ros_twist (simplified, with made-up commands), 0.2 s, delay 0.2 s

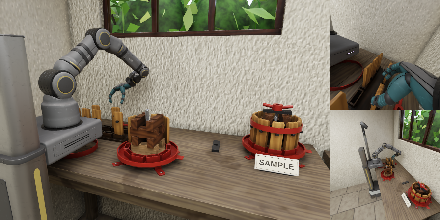R 420 -9 186, -49 0 -87, 0 100 0, 56, tips 12 5 105, 20 73 106, 6 74 105. Base. Camera -563 -678 444, 90 35 -26, 37 -93 0

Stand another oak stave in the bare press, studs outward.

twist: {linear: {x: 0.000, y: 0.000, z: 0.000}, angular: {x: 0.00, y: -0.01, z: 0.02}}
gripper: {position: 0.056}
thumb: {thumb_x: 0.000, thumb_y: 0.000, thumb_z: 0.000}
index: {index_x: 0.000, index_y: 0.000, index_z: 0.000}
middle: {middle_x: 0.000, middle_y: 0.000, middle_z: 0.000}
cmd_vel: {linear: {x: 0.000, y: 0.000}, angular: {z: 0.00}}
